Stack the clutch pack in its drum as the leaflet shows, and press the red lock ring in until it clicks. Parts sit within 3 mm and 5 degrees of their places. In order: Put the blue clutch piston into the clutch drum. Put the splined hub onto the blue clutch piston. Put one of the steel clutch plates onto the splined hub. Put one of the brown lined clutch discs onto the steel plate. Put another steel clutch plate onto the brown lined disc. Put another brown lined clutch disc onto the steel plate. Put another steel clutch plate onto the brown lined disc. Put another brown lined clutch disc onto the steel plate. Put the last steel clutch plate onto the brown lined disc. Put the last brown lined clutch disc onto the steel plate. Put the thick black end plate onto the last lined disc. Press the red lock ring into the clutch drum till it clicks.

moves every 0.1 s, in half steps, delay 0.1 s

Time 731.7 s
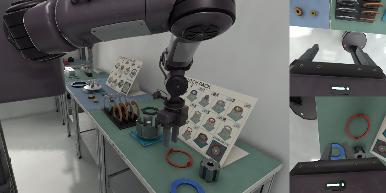C520 R528597390500600500579500562033e520492327 L423546513500600500554500416110e353457490

R546554415500566500500e480546439
R542548423500560500500e481530456
R535540435499550498500
R522528456499534498500
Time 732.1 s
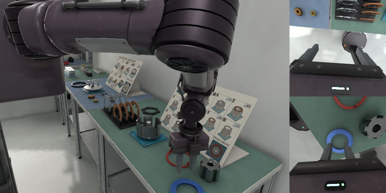C520 R538609372500600500598500517033e515502313 L423546512500600500554500416110e353457490

R512514476500520500500
R505506488500510500500
hold
hold
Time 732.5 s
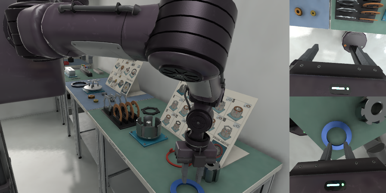C520 R540612367500600500600500503033e513504310 L423546513500600500554500416110e353457490

hold
hold
hold
R496498499
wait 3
